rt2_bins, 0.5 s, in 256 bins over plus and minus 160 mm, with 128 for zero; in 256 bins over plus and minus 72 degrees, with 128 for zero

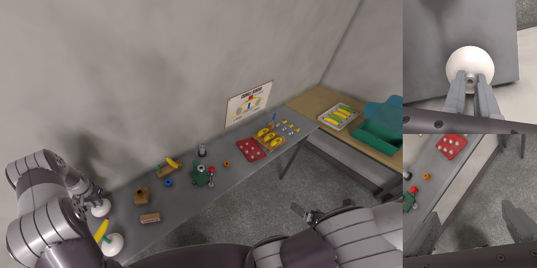R 231 -438 214, 73 1 -68, -25 -92 -29, 94. L 426 426 77, 2 0 -100, -6 100 0, 18. Base. Camera 16 -16 879, 71 -8 -70, -12 -99 0

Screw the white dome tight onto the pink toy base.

0 128 128 128 128 128 128 0 131 130 144 128 127 124 254 128 128 128
